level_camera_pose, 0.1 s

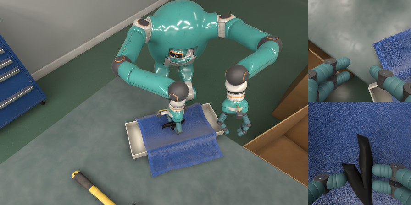R 84 730 421, 1 100 0, -27 0 96, 33, tips 0 -26 130, 12 24 131, -12 24 130. L 311 665 356, 13 89 -45, -97 21 14, 29, tips 0 24 145, 12 -22 146, -12 -22 146. Camera 773, -1 80 60, 100 1 0
R521682355501600500473500596033t500500500i500500500m500500500 L578666339513589455403521514029t500500500i500500500m500500500

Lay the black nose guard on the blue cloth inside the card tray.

R521687355502600500472501596018t500502499i500497499m500498499
